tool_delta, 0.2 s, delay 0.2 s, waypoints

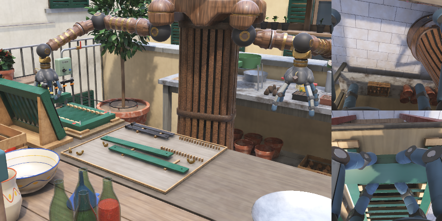R -698 612 2123, 1 100 0, 99 -2 14, 58, tips 0 -38 178, 38 -2 177, -3 39 177, -41 3 178. L 590 483 1584, 0 100 0, -95 0 -31, 195, tips 0 110 179, 110 0 179, 0 -110 179, -110 0 179. Base. Camera 728, 0 31 95, 100 -1 0

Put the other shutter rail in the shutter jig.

R501496510501501500485t499512495i486513494m514484493r519485492 L500499501499499501500 B500500500
